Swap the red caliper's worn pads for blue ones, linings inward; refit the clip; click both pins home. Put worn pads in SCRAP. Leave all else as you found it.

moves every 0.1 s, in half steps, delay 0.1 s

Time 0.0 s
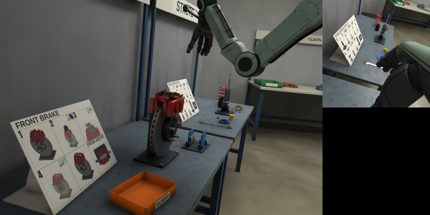C513 R543502606474595516553500585115t519487648i527625649m505626650r484626645e591510529

hold
B495500500
B484500500
B470500501
B460500501
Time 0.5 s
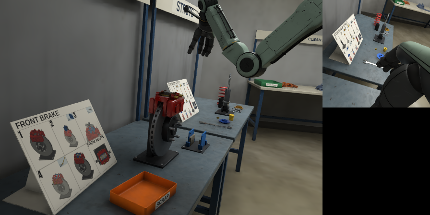C513 R547503602474595516553500585115t519487648i527625649m505626650r484626645e596510524

B455500501
B457500501
B467500501
B480500501
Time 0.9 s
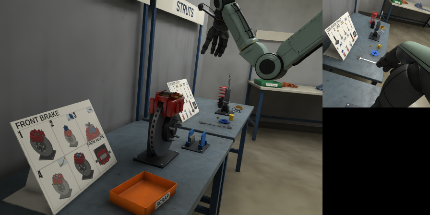C513 R561501586474595517553500585115t519487648i527625649m505626650r484626645e608510511

hold
hold
hold
hold
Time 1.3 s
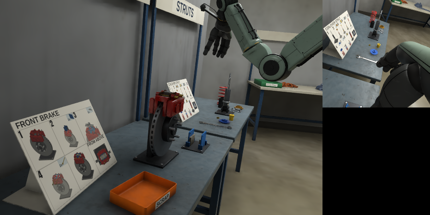C513 R560502586474595516553500585115t519487648i527625649m505626650r484626645e609510509

hold
hold
hold
hold
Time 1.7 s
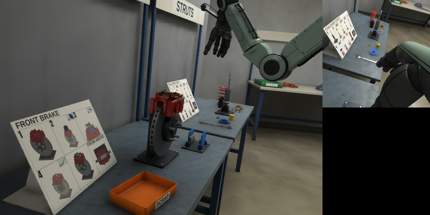C513 R561502586474595516553500585115t519487648i527625649m505626650r484626645e609510509

Rm500499500
Ri498500500m500486501r500492501
Ri495500500m501449484r500462497
Ri493500499m502433456r502429468
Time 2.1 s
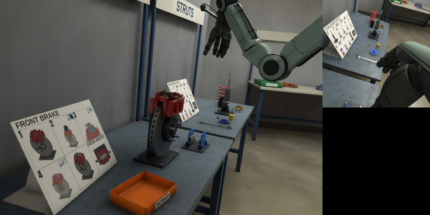C513 R561502586474595516553500585108t519487648i525625649m505602648r484611646e609510509

Rm502450448r502438444
Rm502480463r504468442
hold
Rm500498492
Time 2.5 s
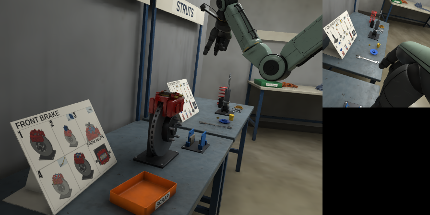C513 R561502586474595516553500585083t520487647i520625648m508553595r486549583e609510509

Rm500500495r500500497
Rm500500496
hold
hold
hold
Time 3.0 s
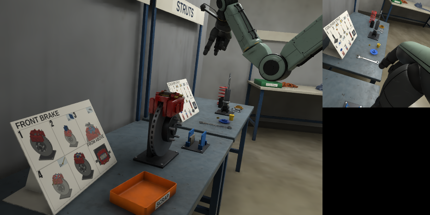C513 R561502586474595516553500585083t520487647i520625648m508552590r486549580e609510509

hold
R494512485503500505500t500503501i500491502
R487526468506498510500t500506501i500487502
R479540452509498516500t500509501i500486501
R472552440511498519500t500510500i500489500
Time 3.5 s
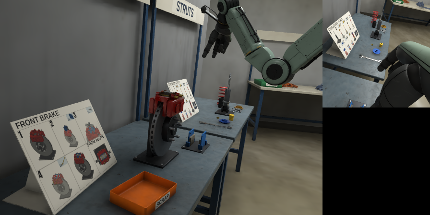C513 R558507580467592520552500586070t520493649i520612650m508552589r486549580e613516503

R470560432513498523500t500510500i500490500
R468562428514496524500t500510500i500490500
R468564428514496524500t500511500i500489500
R467564429514496524500t500511500i500489500
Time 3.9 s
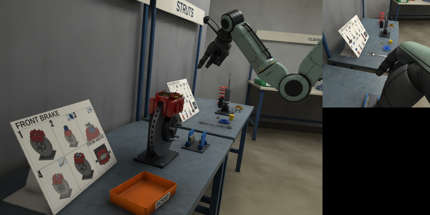C513 R550520565451583528550500587050t520507649i520598650m508552589r486549580e626527486

R467564429514496524500t500511500i500489500
R468564428512496525500t500511500i500489500
R468564428512498525500t500510500i500489500
R467564431513498523500t500510500i500495500
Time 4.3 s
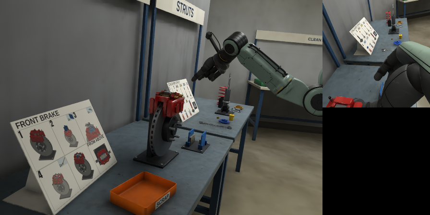C513 R542534549436569534548501588029t520520649i520584650m508552589r486549580e640533473

R467562434513496523500t500510500i500495500
R470558439510496522500t500510500i500496500
R478546453508496518500t500504499i501491499m500500499r500500499
R486530467507496512500t500499500i500499500m500501500
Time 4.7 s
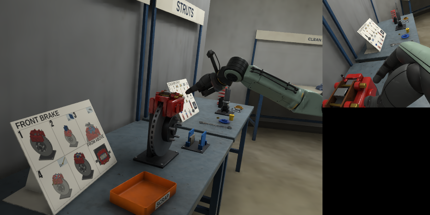C513 R536545536426555538546500589015t520531649i521578650m508552589r486549580e648535468

R493516483503498505500t500501500i500501500m500500501
Rt500505499i500496499m500500501
R500500500t501515497i502485496m500500497r500500497
Rt500501500i500502500m500501500r500500501
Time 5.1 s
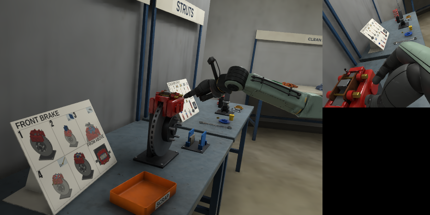C513 R535547534424553538545500589007t520536647i521571649m508552589r486549578e649535468

R498500501m500500501
R481500506500502500500t499494502r500500502
R461504513i499503501
R453510515500502500500
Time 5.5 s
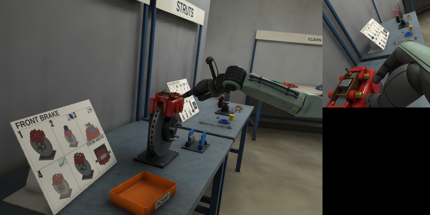C513 R531547535425553539546500589013t519533649i521579650m508552590r486549580e645534469

R457516513
R468518512498502501500
R480518509
hold
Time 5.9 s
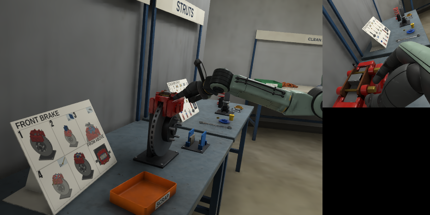C513 R523551538425553540547501588013t520533649i520579650m508552590r486549580e637532470

R498504501
hold
R500502500
Rt498503500i500498500
Rt499506500i501494500
Rt499507500
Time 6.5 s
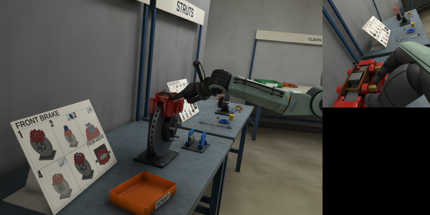C513 R523552538425553540547501588010t521535649i521577650m508552590r486549580e637532470

Rt499506500i501494500
Rt498506499i500494500
Rt498506499i500494500
Rt498502499i500498499
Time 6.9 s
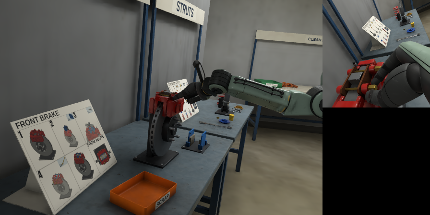C513 R523552538425553540547501588002t521541649i521571651m508552590r486549580e637532470

Rt499512496i502488496m500500498r500500498
Rt501523491i504477490m500499496r500500496
Rt502531487i506470486
Rm500500496r500500496
Rt501526490i505474489m500500496r500500497
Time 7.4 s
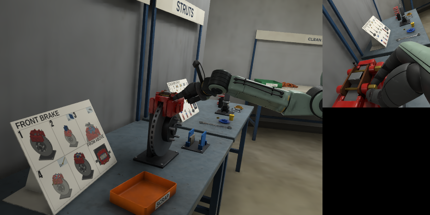C513 R523552538425553540547501588000t522543648i521569650m508552586r486549576e637532470

Rt500522492i504478491m500500496r500500497
R502500499t500515495i503485495m500500496r500501497
R505500497t499513496i502487496m500500496r500501497
Rt499515495i502485494m500500496r500501497
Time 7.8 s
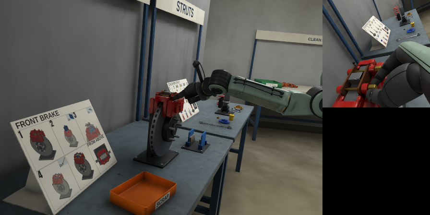C513 R523552538425553540547501588000t522543648i522570650m508552581r486549572e637533470

R505500497t500518494i503481493m500500497r500501497
R507500496t500521493i504479492m500501497r500501497
R510500497t500524491i504476490r500501498
R511498496t500526489i504473488m500502499r500501499
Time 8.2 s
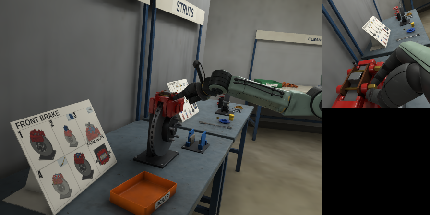C513 R523552538425553540547501588000t522543649i522570650m508553577r486551568e638533470

Rt501529488i506471487
R511498496
R513498495
R515498494
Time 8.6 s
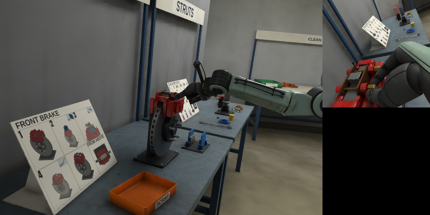C513 R523552538425553539547501588000t522543649i522569650m508554576r486551567e638533470

R517498493
R528498489
R538496483
R544496480
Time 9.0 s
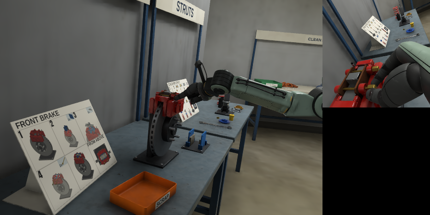C513 R526552536425553539547501588000t522543649i522569650m508554576r486552567e642534469

R546496480
R546496480
R547498478
R555498475
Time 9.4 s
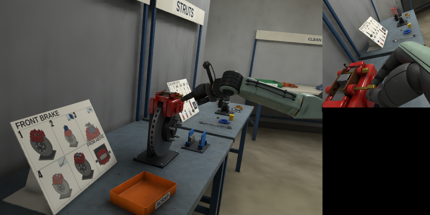C513 R533552533425553539547501588000t521543649i522569650m508554576r486552567e650535467

R559496473
R549498477
R536500482t505529488
R518502492
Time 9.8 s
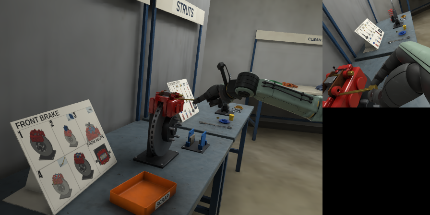C513 R546551528425553540547501588000t516543648i522568650m508554576r486552567e661535465

Rt509526490i505476490m500500499
R500500500t508519493i503483493r500501499
Rt508513496i502489496
R502502499t507513496i502490496
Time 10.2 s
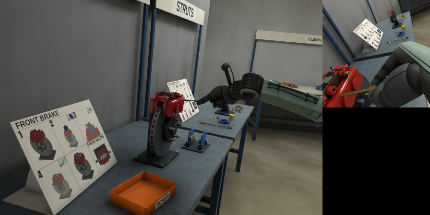C513 R547551527425553540547501588000t518542648i522568650m508554575r486552567e662535465

R513514495498502497500t506513496i501492497
R525532491496506493500t504511497i501492498
R530556497494510490500t503510497i501492498r500499501
R531578505491512489500
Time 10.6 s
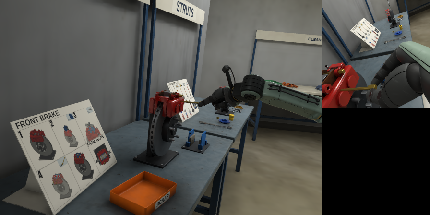C513 R551556526428556541550501587001t522542649i521570650m508554575r486552567e664535465

R522592515490514487500t501509497
R517596522490514487500t501508498
R514596524490514487500i501492498
R516596523489514485500
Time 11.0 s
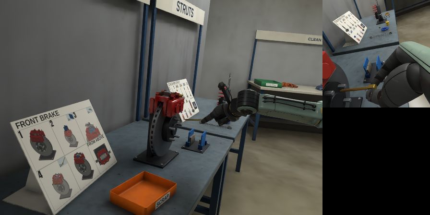C513 R556577530438565544559501581001t522542649i521570650m508554575r486552567e659535466

R517596525489514485500
R517596525489514485500
R514594524490514487500t501509497i501491497m500500501
R512590521491512489500t501508497i501492497
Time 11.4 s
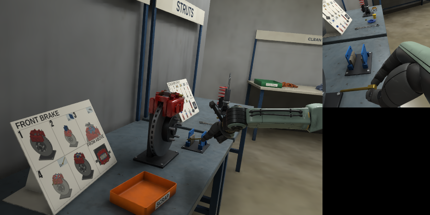C513 R560599536450574545567501574001t522542649i521570650m508554575r486552567e649535468

R508580514492508491500t501509497
R507566508496506493500t501508498i501493498
R504552502
R503544501
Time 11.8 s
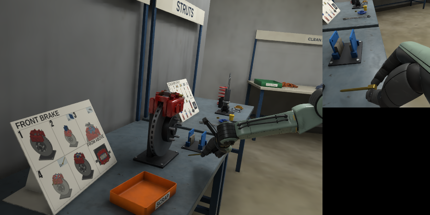C513 R562616539457578545571499570001t522542649i521570650m508554576r486552567e639533471

R500538500497500499500
R500532500
R500518500
R500506500
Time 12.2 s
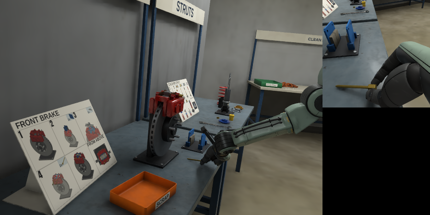C513 R562624539457579544571499570001t522542649i521570650m508554576r486552567e634531472

hold
hold
Rt501506498i501494498
Rt500502499i500498499
Rt500499500i500501500
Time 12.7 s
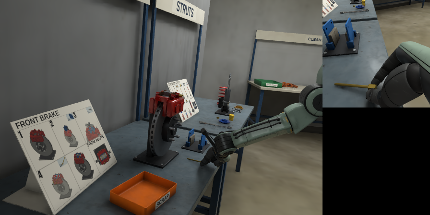C513 R562625539457579544571500570001t522542649i521570650m508554576r486552567e634531472

hold
Rt500499500i500501500
Rt500499500i500501500
Rt500497500i499503500
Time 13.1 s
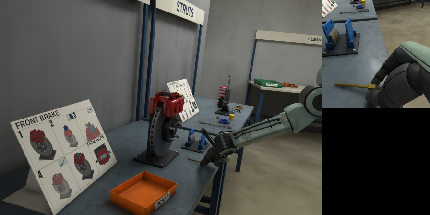C513 R562625539457579544571500570004t522540649i521572650m508554576r486552567e634531472

Rt500494500i499507500m500499503r500499503
Rt499494500m500499504r500499506
Rm500499509r500499506
Rt499498500m500499505r500499507
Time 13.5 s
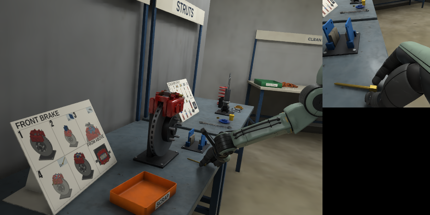C513 R562625539457579544571500570012t521535649i521578650m508553579r486550572e634531472

Rt499499500r500499506
R500496500m500500503r500499505
R500476500t499500500
R498454501r500499501
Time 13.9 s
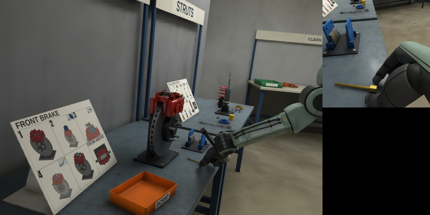C513 R562624539457579544571500570013t520533649i520579650m508552585r486549579e636532472

R492432502502498503500m499500503
R487416505506494506500
R479404507508490509500m500500502
R472398511509488511500m500500501
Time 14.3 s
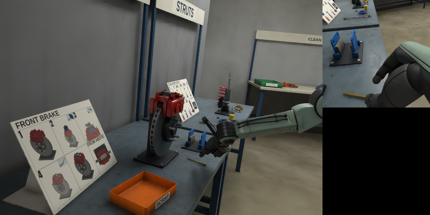C513 R560607539454577544569500572013t520534649i521579650m508552589r486548580e645534469

R469396511511486512500
R468396512512486514500
R468398512511486515500
R468396513511488515500
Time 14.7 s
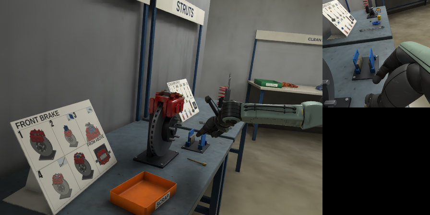C513 R552584541442569544561501579013t520534649i521579650m508552589r486548580e651535468

R470396512512488514500
R468396512511486512500
R468400512510486513500
R464406514510488513500
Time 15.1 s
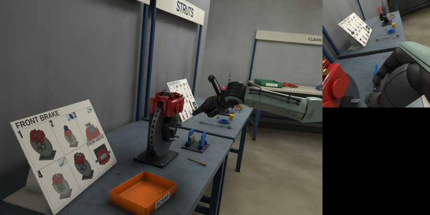C513 R545561544432560542553500585013t520534649i521579650m508552589r486548580e652535468

R457428518509490511500
R448456523507492508500
R448486523
R456510520
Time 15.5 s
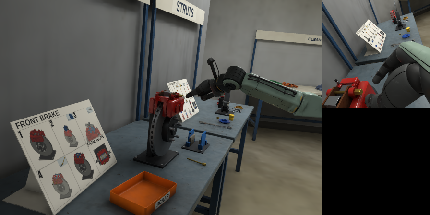C513 R535548548426554540547499588013t520534649i521579650m508552589r486548580e645534471

R469522515
R480520509
R490512503
R498504501
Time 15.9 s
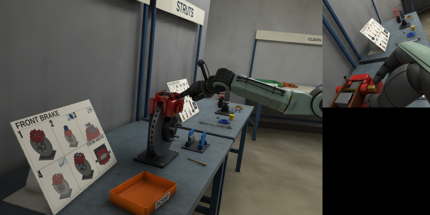C513 R528551551425553540547499588013t520534649i521579650m508552589r486548580e640533472

hold
Rt498499500
Rt498501500i500497500
Rt498504500i500494500
hold
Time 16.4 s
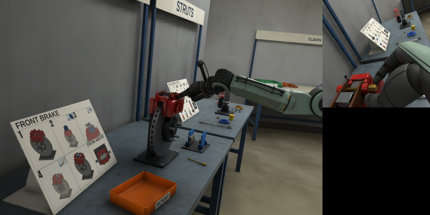C513 R528552551425553540547500588011t521535649i521576650m508552589r486548580e640533472

Rt499505500i501494500
Rt498505500i501494500
Rt498505500i500498500
Rt498505499
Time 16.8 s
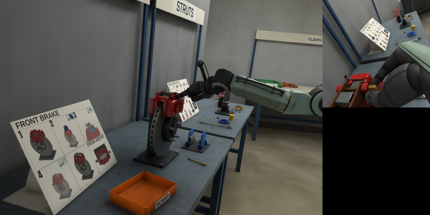C513 R529552551425553540547500588003t522540649i521571651m508552589r486548580e640533472

hold
Rt499511497i502486496m500500499r500500499
Rt500521493i504475491m500500496r500500496
Rt501529488i506467486
Rt501530488i506469486m500500496r500500496
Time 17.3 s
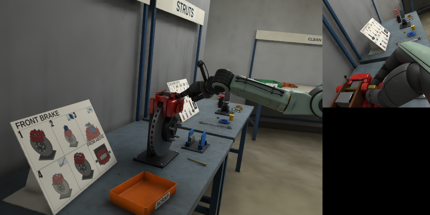C513 R529552551425553540547500588000t522542649i521569650m508552586r486548576e640533472

Rm500500496r500500497
R502502499m500500496r500500497
R503502498m500500496r500501497
R505500497
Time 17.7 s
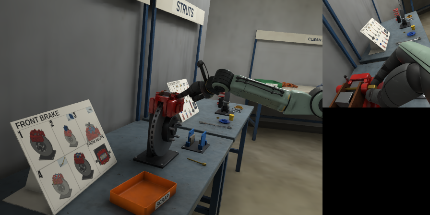C513 R529552551425553540547500588000t522542649i522569650m508553581r486549572e640533472

R507500496m500500496r500501497
hold
R509500495m500501497r500501497
R510500494
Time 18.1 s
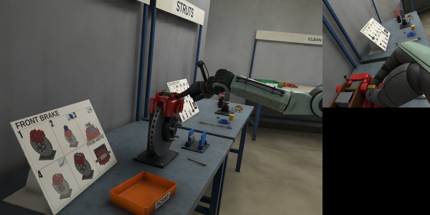C513 R529552551425553540547499588000t522542649i522569651m508553577r486550569e641533472

hold
R512500493m500501499r500502499
hold
R515498494
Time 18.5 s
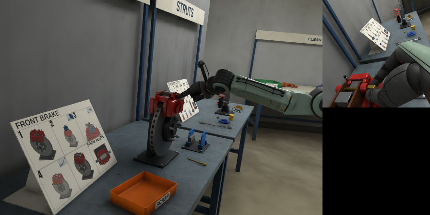C513 R529552550425553540547499588000t522542649i522569650m508554576r486552567e641533472

R518498492
R527498487
R536498482
R544498480
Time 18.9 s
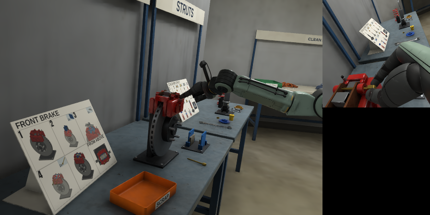C513 R533552549425553540547499588000t522542649i522568650m508555576r486552567e645534471

R545496479
R545496479
R547496478
R555496475
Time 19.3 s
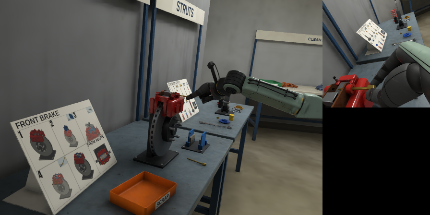C513 R541552545426554540547499588000t521542649i522568650m508555576r486552567e653535468

R557496474
R549498477t504530487
R537500481
R520502491
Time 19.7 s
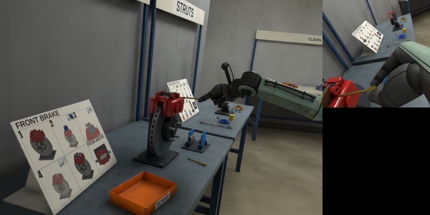C513 R552551540426553540547499588000t516542648i522567650m508555576r486552567e664535465

Rt509527489i505475489
Rt508520493i503482493m500500499r500500499
Rt508514496i502488496
R502502499
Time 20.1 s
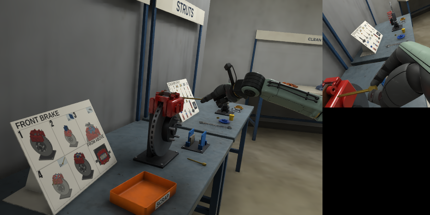C513 R553551540425553540547499588000t518542649i522567650m508555575r486552567e665535464

R513516495496504498500
R526534492494506494500r500500501
R531560501493510492500
R530582513491514489500
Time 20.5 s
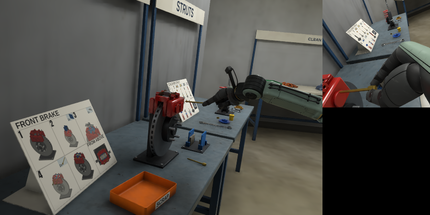C513 R557559539429557542551501586001t521541649i522568650m508555575r486552567e667535464

R525594523490514487500
R519596529489514485500t504519494i502485494m500500501
R518596531489514485500t504522492i503482493
R520596530489516485500t505525491i504479492
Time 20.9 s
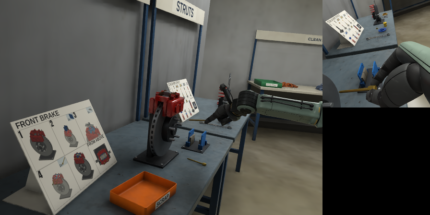C513 R563581546440567544560501580001t520541649i522567650m508555576r486552567e661535465

R518598531488516486500t505528489i504476490
R518596531489514488500t506530488i505473488
R516594528490512487500t506531487i501471486
R516588523491512489500t509529488
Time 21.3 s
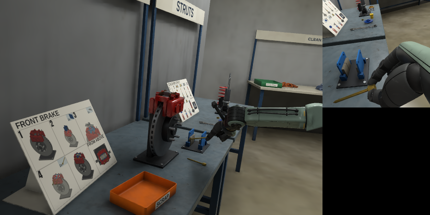C513 R567603552452576544568501573000t518543648i524567650m508555576r486552567e650535470

R509574516493508492500t511530488i504472487
R505560509497504495500
R504548502
R502542499t508531487i505473488
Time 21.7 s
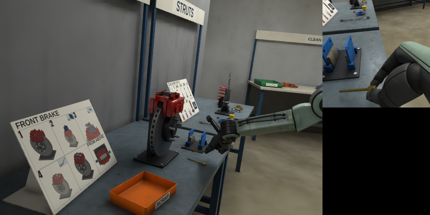C513 R569618555457578544571500570000t522542649i522567650m508555576r486552567e642533474

R500538500
R500532500
R500518500t506529488i504476489
R502506499t504521492i502483493m500500499r500500499
